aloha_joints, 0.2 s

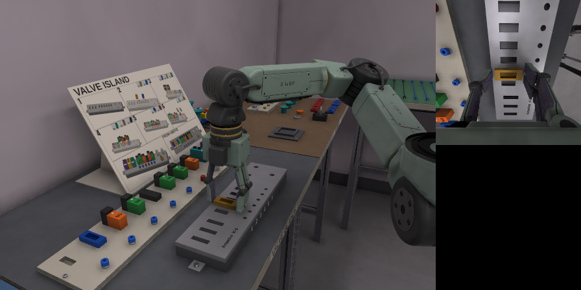R joints 68 109 -73 123 -65 93 148, 600 -9 51, 0 0 -100, -100 0 0, 62. Torso joints 575. Base. Camera 333 535 425, 43 -82 -38, -89 -46 -2
[1.182, 1.911, -1.276, 2.140, -1.131, 1.621, 2.590, 0.51, 0.575, 0.000, 0.000, 0.000]

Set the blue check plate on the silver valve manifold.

[1.166, 1.933, -1.253, 2.106, -1.102, 1.641, 2.585, 0.51, 0.575, 0.000, 0.000, 0.000]
